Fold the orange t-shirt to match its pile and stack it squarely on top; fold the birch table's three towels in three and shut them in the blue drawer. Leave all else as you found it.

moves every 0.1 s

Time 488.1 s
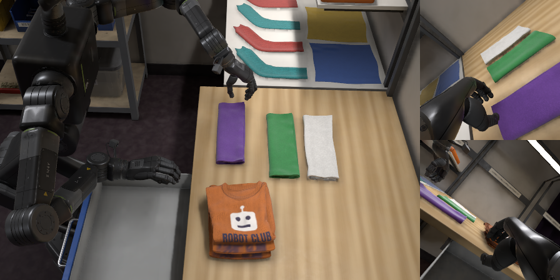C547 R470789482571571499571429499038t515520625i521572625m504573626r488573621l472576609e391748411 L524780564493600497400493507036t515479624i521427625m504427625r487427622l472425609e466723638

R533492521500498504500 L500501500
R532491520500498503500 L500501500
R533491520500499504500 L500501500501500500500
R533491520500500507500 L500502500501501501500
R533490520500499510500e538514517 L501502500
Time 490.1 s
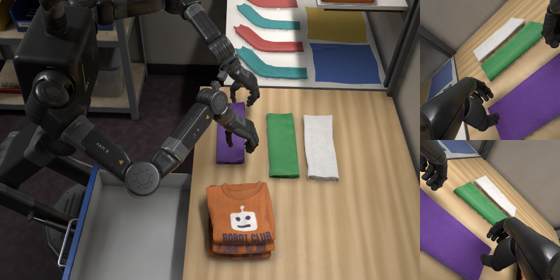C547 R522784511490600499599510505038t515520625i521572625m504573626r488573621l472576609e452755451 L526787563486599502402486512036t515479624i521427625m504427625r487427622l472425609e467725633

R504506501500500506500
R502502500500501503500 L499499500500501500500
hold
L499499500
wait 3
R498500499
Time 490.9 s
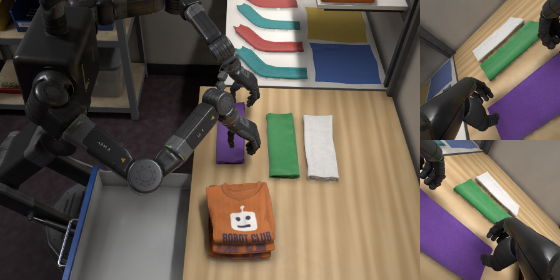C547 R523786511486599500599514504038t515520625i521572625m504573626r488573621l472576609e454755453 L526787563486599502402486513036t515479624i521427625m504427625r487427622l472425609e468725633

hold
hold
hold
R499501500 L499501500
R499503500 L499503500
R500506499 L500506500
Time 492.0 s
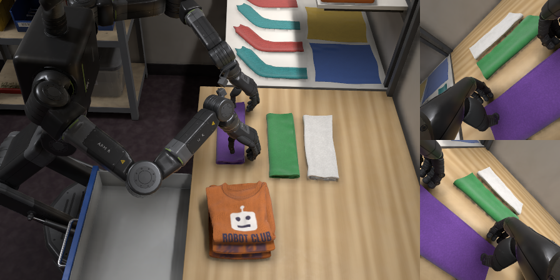C547 R523793511486599499599514504038t515520625i521572625m504573626r488573621l472576609e452757453 L526793563486599502402486513036t515479624i521427625m504427625r487427622l472425609e468729632

R500507500e499500499 L500506500500500499500
R500505499 L500504500
R500502499 L499502500
hold
hold
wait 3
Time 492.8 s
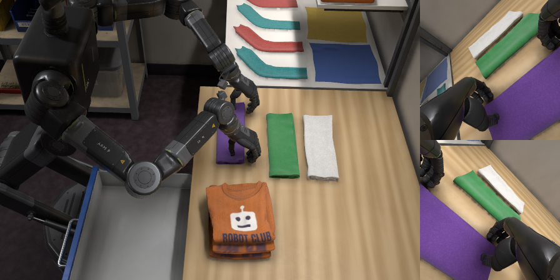C547 R524795511486599499599514504038t515520625i521572625m504573626r488573621l472576609e452757453 L527795563487599502402486513036t515479624i521427625m504427625r487427622l472425609e468730632

hold
R499498501
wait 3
R499500500 L499500500
R498502500 L499502500
R498503500 L498504500
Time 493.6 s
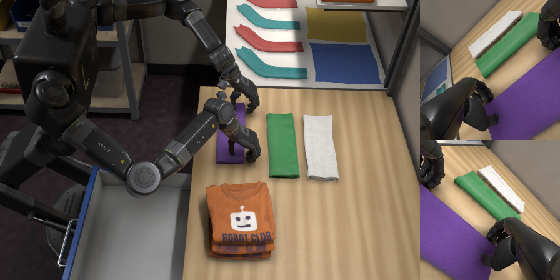C547 R523795511486599499599514504038t515520624i521572625m504573626r488573621l472576609e452757453 L527796563487599502402486513036t515479624i521427625m504427625r487427622l472425609e468730632

R498503500 L498506500
R499502500 L498506500t500501500
R499502500t501500500 L498506500
R499502500 L498505500
L498504500
L498503500
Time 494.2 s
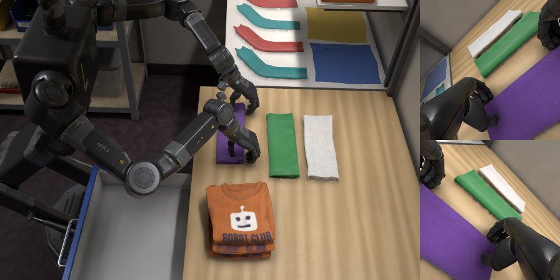C547 R523796511486599499599514504037t515521624i521572625m504573626r488573621l472576609e452758453 L526797563487599502402487513036t514479624i521428625m504428625r487427622l472425609e467731632

Lt501501501i501499501
R499502500m500500499 L498502500
Li501498501
R499501500i501501501 L498502500t501501500
Rt502500500
Rm500500501
Li500497500
Ri500502500
Rt501503500i500497500m500497500r500498500l501496500 Lt501498500i500503500m500503500r500503500l500503500
Rt500505500i500494500m500494500r500496500l501494500 Lt501495500i500505500m500505500r500506500l500505500
Rr500496500l500494500 Lm500505500l500505500
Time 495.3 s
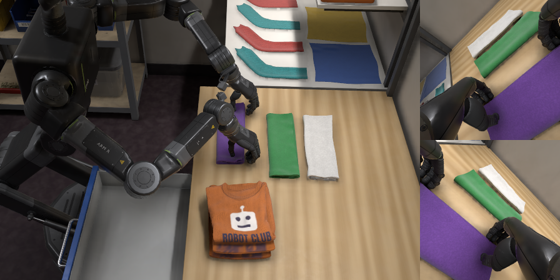C547 R524796511486599499599514504036t515521624i521571626m504571626r488572621l472574609e452758453 L526797563487599502402487513035t515479624i521429626m504429625r487428622l472426609e467731632

Rt500505500i500494500m500494500r500496500l500495500 Li500506500m500505500r500506500l500505500
Rt500505500i500494500m500494500r500496500l500495500 Lt501495500i500505500m500505500r500506500l500505500
Rt501506500i500494500m500494500r500496500l500495500 Lt501494500i500505500m500505500r500506500l500505500
Rt501507500i500494500m500494500r500496500l500496500 Li500506500m500505500r500506500l501506500
Rt501502500i500494500m500494500r500496500l500496500 Lt501498500i500506500m500505500r500506500l501506500
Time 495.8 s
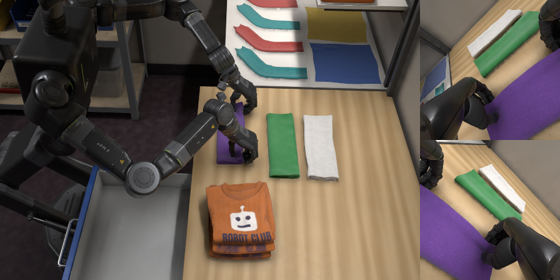C547 R523796511486599499599514504022t514524625i521560626m504561626r488565621l472565609e452758454 L526797563486599502402486513023t514476625i521438626m504438625r487439622l472435609e468731632

Ri500493499m500494499r500496500l500496500 Li500506500m500505500r500506500l500505500
Ri500493499m500494499r500496500l500496500 Li500506500m500505500r500506500l500505500
Ri500493499m500494499r500496500l500496500 Li500506500m500505500r500506500l500505500
Rm500495500r500496500l500496500 Li500507500m500505500r500506500l500505500
Ri500494499m500495500r500496500l500496500 Li500507499m500505500r500506500l500505500
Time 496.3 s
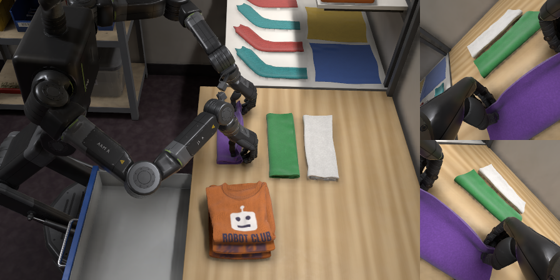C547 R524796511486599499599514504016t515522625i522553626m504553625r488559621l472558609e452758454 L526797563486599502402486513017t514477625i521446626m504445626r487448622l472444609e468731632

Ri500494499m500495500r500496500l500496500 Li500508498m500506499r500505499l500505500
Rm500494500r500496500l500496500 Lm500506499l500506500
Rt502524494i498491496m501495497r500491500l500493500 Lt501492499i499504499m500501499
Rt504541485i497483492m501491494r500492500 Lt502475494i498509496m500504498
Rt506550475i497478487m501488492 Lt505459484i497517491m501509495
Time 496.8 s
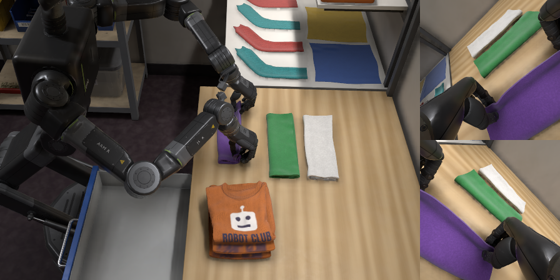C547 R523796511486599499599514504004t515529624i521547625m504548625r488549622l472550609e452758454 L526797563486599502402486513007t514474625i520454624m504450625r487453621l472451609e468731632

Rm501488493 Lt507452475i497522487m501512493
Rt506545476i497477487m502487494 Lt507453476i497522487m501512494
Rm500487493 Lm500513493
Rt506545476i497476486m501486493
Rt506546475 Lt507453475m500514492
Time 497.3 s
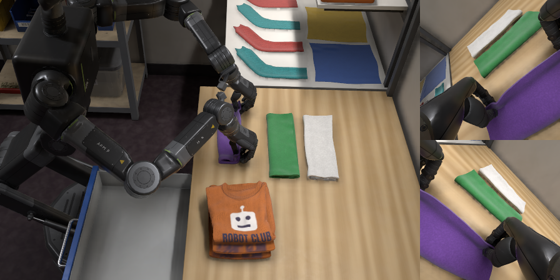C547 R523796511486599499599514504001t515532624i521547625m504547625r488547622l472549609e452758454 L526797563486599502402486513002t515470624i521453624m506451625r487453621l472451609e468731632

R499502499
Lm501515493
Lt507453475
R499502499500500500500
R499501499 Lt507452474
hold
L499502501
hold
R499502499
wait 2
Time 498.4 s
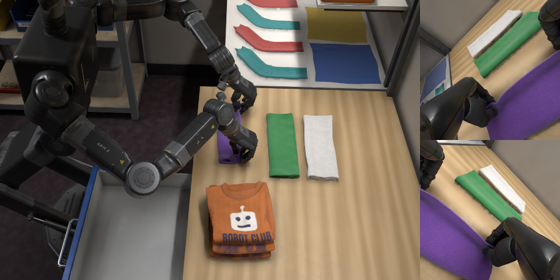C547 R523796511486599499599514505000t515532624i521548625m503547625r488547621l472549609e452758453 L526797562487599502402486513002t515470624i521453625m503453626r487453621l472451609e468731632

R499500499 L499500501
R499498499 L498498501
R499496499 L498496501
R498493499 L497493501
R497490499 L497490501
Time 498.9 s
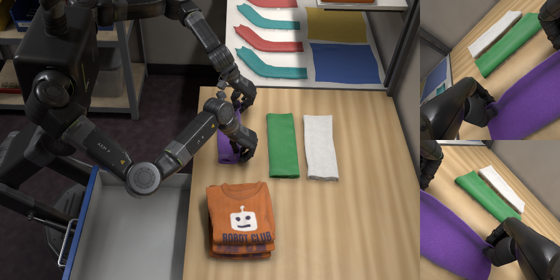C547 R523795511486599499599514505000t515533624i521548625m503547626r488547621l472549609e452758453 L526795563487599502402486513002t515469624i521453625m503453626r487453621l472451609e467730632

R497489500 L497489501
R497489500 L497489501
R497489500 L497489500
R498490500 L497489500
R498491500 L497490500
